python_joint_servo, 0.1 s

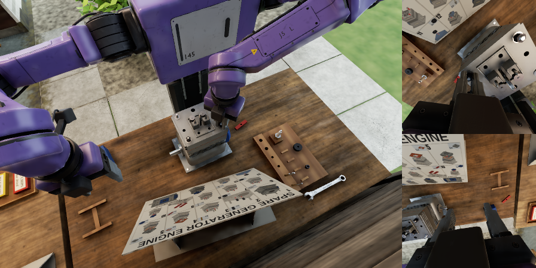R joints 132 87 68 119 -27 -136 85, 391 -383 1125, 0 0 -100, -1 -100 0, 60. L joints 120 10 72 115 -44 -80 66, 325 -48 1022, 0 0 -100, -80 -60 0, 12. Torso joints 797. Base. Camera 582 -217 1539, -43 16 -89, 43 90 -4
right.servo_j([2.306, 1.522, 1.192, 2.083, -0.472, -2.373, 1.486])
right.gripper.move(0.060)
left.servo_j([2.090, 0.166, 1.250, 2.001, -0.775, -1.396, 1.143])
left.gripper.move(0.012)
torso.move(0.797)
base.move(0.000, 0.000, 0.000)

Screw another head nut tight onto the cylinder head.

right.servo_j([2.305, 1.527, 1.192, 2.086, -0.475, -2.372, 1.485])
left.servo_j([1.943, 0.202, 1.349, 2.002, -0.842, -1.543, 0.616])
left.gripper.move(0.000)
torso.move(0.798)
